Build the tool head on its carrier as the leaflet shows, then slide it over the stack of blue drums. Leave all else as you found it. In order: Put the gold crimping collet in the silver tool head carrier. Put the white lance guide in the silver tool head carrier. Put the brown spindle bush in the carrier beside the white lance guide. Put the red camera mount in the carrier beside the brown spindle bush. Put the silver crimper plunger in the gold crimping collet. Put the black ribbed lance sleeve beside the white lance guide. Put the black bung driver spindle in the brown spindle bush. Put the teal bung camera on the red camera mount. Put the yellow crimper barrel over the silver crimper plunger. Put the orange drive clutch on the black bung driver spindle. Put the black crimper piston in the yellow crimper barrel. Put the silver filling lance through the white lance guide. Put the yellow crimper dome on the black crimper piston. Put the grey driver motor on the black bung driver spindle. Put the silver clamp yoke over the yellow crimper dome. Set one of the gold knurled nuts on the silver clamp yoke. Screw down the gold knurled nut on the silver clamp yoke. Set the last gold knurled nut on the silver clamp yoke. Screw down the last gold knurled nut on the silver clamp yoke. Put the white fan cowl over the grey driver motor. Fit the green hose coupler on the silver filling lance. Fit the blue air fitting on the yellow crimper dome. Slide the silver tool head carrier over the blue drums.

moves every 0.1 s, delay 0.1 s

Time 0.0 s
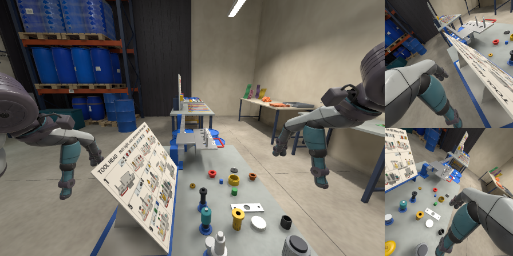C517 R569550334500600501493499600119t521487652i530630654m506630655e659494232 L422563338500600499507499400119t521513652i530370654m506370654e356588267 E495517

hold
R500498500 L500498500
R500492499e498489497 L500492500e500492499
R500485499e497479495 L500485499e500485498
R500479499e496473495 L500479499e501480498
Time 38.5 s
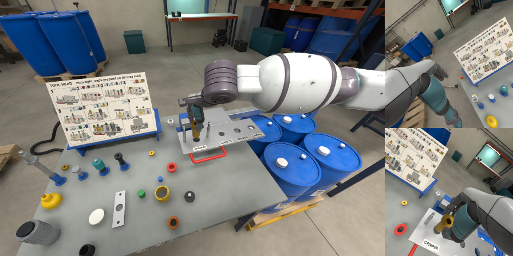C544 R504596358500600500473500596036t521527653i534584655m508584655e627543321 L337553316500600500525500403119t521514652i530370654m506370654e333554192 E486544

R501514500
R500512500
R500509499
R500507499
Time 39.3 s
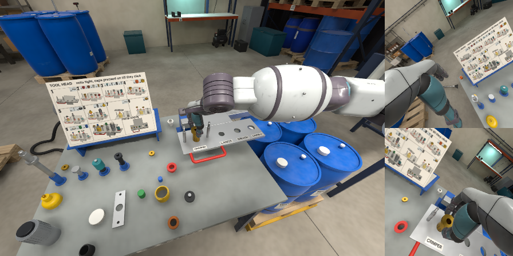C544 R504604358501600499473501596036t521527653i534584655m508584655e627547321 L337553316500600500525500403119t521514652i530370654m506370654e333554192 E486544

R500500500
R500506500
R500514500e499503500
R500519500
R500520499
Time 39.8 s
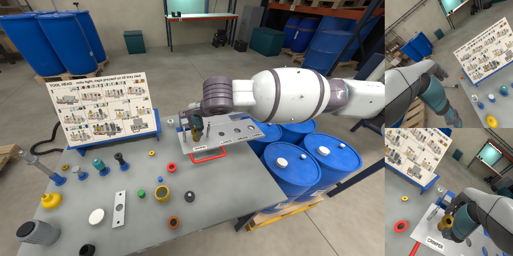C544 R504607359501600499473501596036t521527653i534584655m508584655e626548321 L337553316500600500525500403119t521514652i530370654m506370654e333554192 E486544

R500517499
R500511500
hold
hold
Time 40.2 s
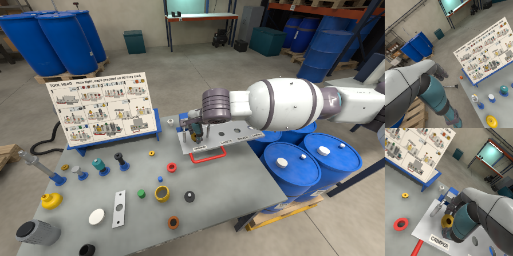C544 R504615358501600499473501596036t521527653i534584655m508584655e626552321 L337553316500600500525500403119t521514652i530370654m506370654e333554192 E486544

hold
hold
R500501500t502518496i498490497m501491497
R500502500t501506499i499497499m500497499
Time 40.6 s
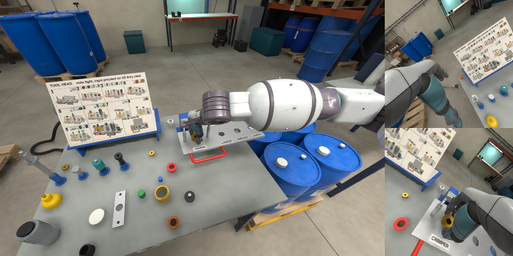C544 R504615359501600499473501596036t521527653i534584655m508584655e626552321 L337553316500600500525500403119t521514652i530370654m506370654e333554192 E486544

Rt500499500i500501500m499500500
Rm500501500
R500501500i500501500m500501500
R500500500t500500499i500502500m500502500
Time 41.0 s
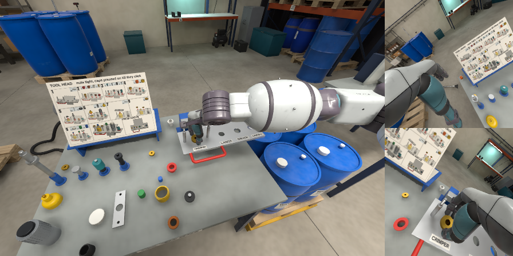C544 R504615359501600499473501596039t521525653i534585655m508585655e626553321 L337553316500600500525500403119t521514652i530370654m506370654e333554192 E486544

R500495500t500498500i500504500m500504500
R499489501t500494500i500509500m500509500
R496485507500497500500t500491501i500511500m501511500
R492484515499494501500t500490500i500511500m501511500e495489504
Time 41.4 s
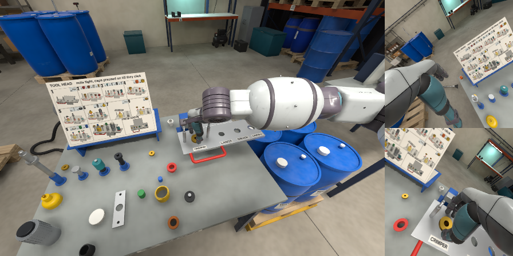C544 R504612359501600499472501596050t521521653i534591655m508592655e626552321 L337553316500600500525500403119t521514652i530370654m506370654e333554192 E486544

R484486528499491501500t500494500i500507500e491490508
R478489540499489502500t500498500e483493512
R474493547498487503500t501501500e479496514
R473495550499486503500e476499515
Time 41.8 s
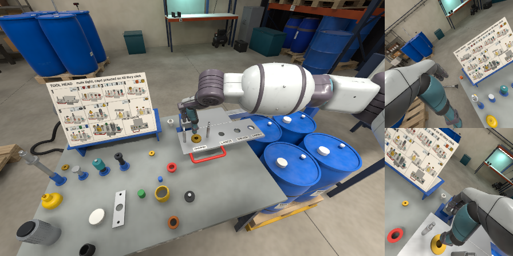C544 R496607372500600497459502591066t521514653i534600655m509600655e622548324 L337553316500600500525500403119t521514652i530370654m506370654e333554192 E486544

R472497549499486503500t500501500e474500516
R472499549499486503500e472500516
R472501549500486503500
R472504549500487503500
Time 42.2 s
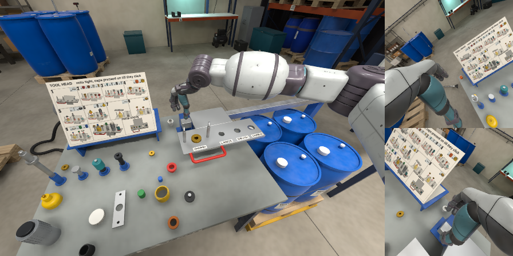C544 R484606393498600494440503580065t521515653i534600655m509600655e611547332 L338553316500600500525500403119t521514652i530370654m506370654e333555192 E486544

R472510548499487503500
R472514547499486503500e457512515
R473523543500486503500e455517513
R475532537500487503500e454523510
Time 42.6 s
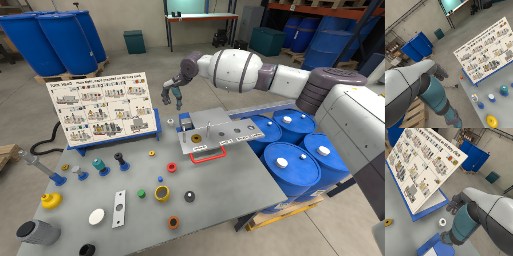C544 R472610413496600491425503566065t521515653i534600655m509600655e593551339 L337553316500600500525500403119t521514652i530370654m506370654e333554192 E486544

R480544528500487503500e457530506
R485549521500487503500e461533502
R492549513500488502500e468532499 L500500500
R496544507500489502500e475528497
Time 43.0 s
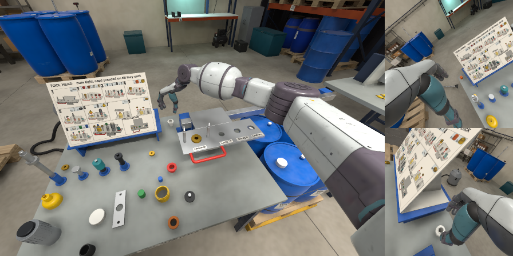C544 R464631425495599488412501548065t521515653i534600655m509600655e571566341 L337554316500600500525500403119t521514652i530370654m506370654e333554192 E486544

R498531502500493501500
R499520500500496501500
R500508500
hold
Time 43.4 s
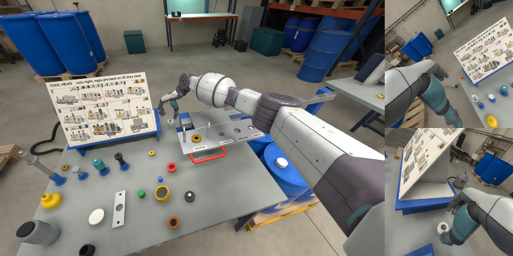C544 R464640425494599487409500541065t521515653i534600655m509600655e566571341 L337553316500600500525500403119t521514652i530370654m506370654e333554192 E486544

hold
hold
hold
R502506500t500504500i500497500m500496499
R504513499t500505500i500495500m500494499
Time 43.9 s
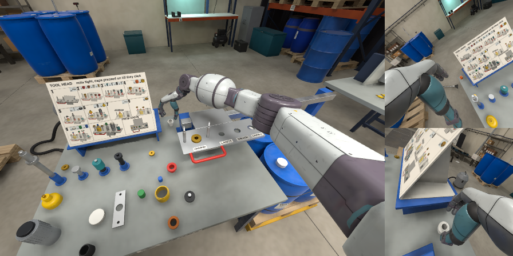C544 R464640425494599487409500541065t521515653i534600655m509600655e566572341 L337553316500600500525500403119t521514652i530370654m506370654e333554192 E486544

R504520499t500505500i500495500
R502522500t500504500i500495500m500495500
R501519500t500504500i500495500m500496500
R500512500t500504500i500495500m500496500
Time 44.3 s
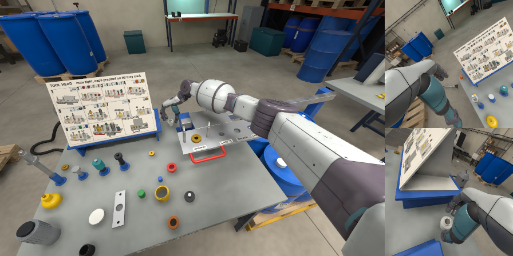C544 R465649425494599487409500541052t521521653i534594655m509593654e565576339 L337553316500600500525500403119t521514652i530370654m506370654e333554192 E486544

R500506500t500504500i500495500m500496500
Rt500504500i500495500m500496500
Rt500504500i500494500m500496500
Rt500504500i500494500m500496500
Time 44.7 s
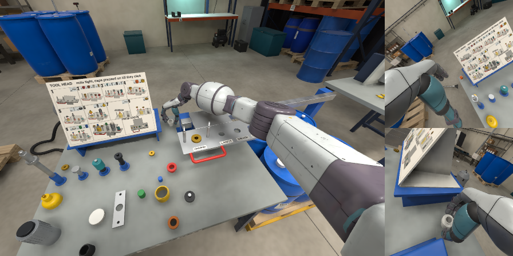C544 R465651425494599487409500541042t522526653i534587655m509588654e564577339 L337553316500600500525500403119t521514652i530370654m506370654e333554192 E486544

Rt500505500i500494500m500496500
Rt500505500i500494500m500496500
Rt500499500i500500499m500496501
Ri500500499m500496500
